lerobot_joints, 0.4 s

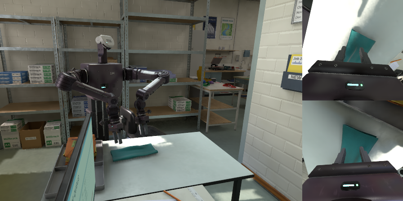R joints 95 29 -119 112 -60 -22 76, 446 -93 100, 28 2 -96, -96 -7 -28, 44. L joints 88 40 -112 118 -62 -28 77, 431 124 100, 30 -4 -95, 95 7 30, 44. Torso joints 739. Base. Camera 1467 -640 662, -76 60 -24, 62 78 2
{"right_j1.pos": 94.6, "right_j2.pos": 29.0, "right_j3.pos": -118.5, "right_j4.pos": 112.0, "right_j5.pos": -60.1, "right_j6.pos": -21.8, "right_j7.pos": 75.7, "right_grip.pos": 40, "left_j1.pos": 88.1, "left_j2.pos": 40.0, "left_j3.pos": -112.2, "left_j4.pos": 117.6, "left_j5.pos": -62.4, "left_j6.pos": -28.4, "left_j7.pos": 77.0, "left_grip.pos": 40, "t1.pos": 739.4, "forward.pos": 0.0, "left.pos": 0.0, "turn_left.pos": 0.0}

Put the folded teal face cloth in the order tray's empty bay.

{"right_j1.pos": 95.4, "right_j2.pos": 28.0, "right_j3.pos": -118.3, "right_j4.pos": 102.0, "right_j5.pos": -54.9, "right_j6.pos": -9.7, "right_j7.pos": 52.2, "right_grip.pos": 40, "left_j1.pos": 85.8, "left_j2.pos": 34.2, "left_j3.pos": -107.9, "left_j4.pos": 115.1, "left_j5.pos": -69.8, "left_j6.pos": -25.2, "left_j7.pos": 97.8, "left_grip.pos": 40, "t1.pos": 739.4, "forward.pos": 0.0, "left.pos": 0.0, "turn_left.pos": 0.0}
